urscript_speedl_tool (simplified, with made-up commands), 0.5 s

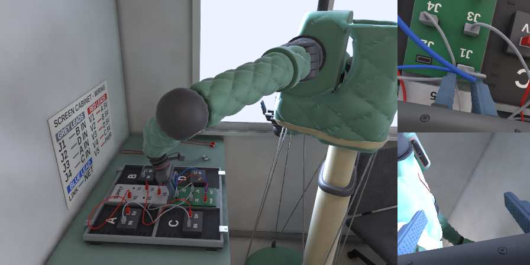R 398 486 1448, -40 -86 -32, -78 14 60, 110. L -96 711 977, 34 94 -2, -6 0 -100, 21. Base. Camera 1664, 0 41 91, 100 -1 0

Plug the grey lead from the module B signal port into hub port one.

right: speedl(in_tool([0.000, 0.000, 0.000, 0.00, 0.00, 0.00]), a=5)
right: rq_move(0)
left: speedl(in_tool([-0.003, -0.002, 0.025, -0.01, -0.30, 0.00]), a=5)
left: rq_move(254)
set_base([0.000, 0.000, 0.000])
